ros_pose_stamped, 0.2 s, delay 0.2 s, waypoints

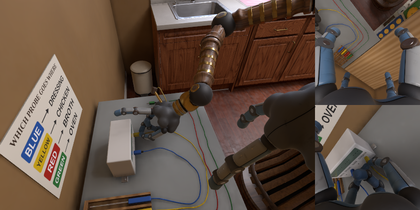R 885 -150 917, 80 -7 -60, -60 5 -80, 96, tips 0 -142 158, 10 5 175, 0 -26 114, -9 5 175. L 659 197 1189, 1 -2 -100, -100 2 -1, 195, tips 0 110 179, 110 0 179, 0 -110 179, -110 0 179. Camera 875 302 1505, -10 -70 -70, -98 19 -5
right_pose: {position: {x: 0.8851, y: -0.1503, z: 0.9166}, orientation: {x: -0.605, y: 0.658, z: -0.330, w: 0.304}}
right_gripper: {position: 0.0963}
right_thumb: {thumb_x: 0.0000, thumb_y: -0.1416, thumb_z: 0.1583}
right_index: {index_x: 0.0096, index_y: 0.0052, index_z: 0.1752}
right_middle: {middle_x: 0.0000, middle_y: -0.0257, middle_z: 0.1136}
right_ring: {ring_x: -0.0089, ring_y: 0.0045, ring_z: 0.1750}
left_pose: {position: {x: 0.6586, y: 0.1972, z: 1.1891}, orientation: {x: 0.701, y: -0.713, z: 0.010, w: 0.001}}
left_gripper: {position: 0.1954}
left_thumb: {thumb_x: 0.0000, thumb_y: 0.1097, thumb_z: 0.1788}
left_index: {index_x: 0.1098, index_y: 0.0000, index_z: 0.1788}
left_middle: {middle_x: 0.0000, middle_y: -0.1098, middle_z: 0.1788}
left_ring: {ring_x: -0.1097, ring_y: 0.0000, ring_z: 0.1789}

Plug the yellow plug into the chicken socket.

right_pose: {position: {x: 0.8926, y: -0.1529, z: 0.9148}, orientation: {x: -0.606, y: 0.653, z: -0.334, w: 0.309}}
right_gripper: {position: 0.0965}
right_thumb: {thumb_x: 0.0000, thumb_y: -0.1417, thumb_z: 0.1582}
right_index: {index_x: -0.0045, index_y: -0.0003, index_z: 0.1664}
right_middle: {middle_x: 0.0000, middle_y: -0.0256, middle_z: 0.1136}
right_ring: {ring_x: 0.0052, ring_y: -0.0003, ring_z: 0.1660}
left_pose: {position: {x: 0.6597, y: 0.1965, z: 1.1888}, orientation: {x: 0.701, y: -0.713, z: 0.010, w: 0.001}}
